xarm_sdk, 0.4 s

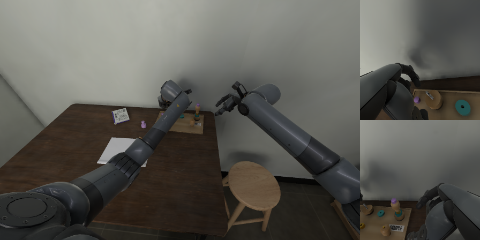R 699 52 142, -9 62 -78, 100 3 -8, 31, tips 17 13 124, 26 79 125, 6 44 75, -13 40 67. L 714 315 57, 9 -3 -100, -66 -75 -4, 28, tips 17 -15 108, 27 -77 109, 6 -44 75, -13 -40 66. Base. Head 21 41. Camera 129 30 552, 70 26 -66, 35 -94 0
right.set_servo_cartesian([698.9, 52.2, 142.2, -173.8, -38.1, 88.1])
right.set_gripper_position(279)
right.move_thumb(17.0, 13.4, 123.6)
right.move_index(26.5, 79.1, 125.0)
right.move_middle(5.6, 43.7, 75.0)
right.move_ring(-13.1, 39.9, 66.8)
left.set_servo_cartesian([714.4, 314.8, 56.6, -177.7, -5.2, -41.3])
left.set_gripper_position(251)
left.move_thumb(17.5, -15.3, 107.7)
left.move_index(26.7, -76.6, 108.7)
left.move_middle(5.6, -43.7, 74.8)
left.move_ring(-13.1, -40.1, 66.4)
base.move(0.0, 0.0, 0.0)
head.move(20.6, 41.3)

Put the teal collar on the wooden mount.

right.set_servo_cartesian([698.8, 52.1, 142.2, -173.8, -38.1, 88.1])
right.set_gripper_position(282)
right.move_thumb(17.1, 13.2, 123.6)
right.move_index(26.4, 79.3, 125.0)
right.move_middle(5.6, 43.5, 75.2)
right.move_ring(-13.1, 39.9, 66.1)
left.set_servo_cartesian([699.9, 317.5, 83.4, -175.9, -2.3, -66.6])
left.set_gripper_position(256)
left.move_thumb(17.5, -15.0, 107.5)
left.move_index(26.6, -75.8, 108.6)
left.move_middle(5.6, -43.7, 74.7)
left.move_ring(-13.3, -40.4, 65.8)
head.move(20.8, 41.3)
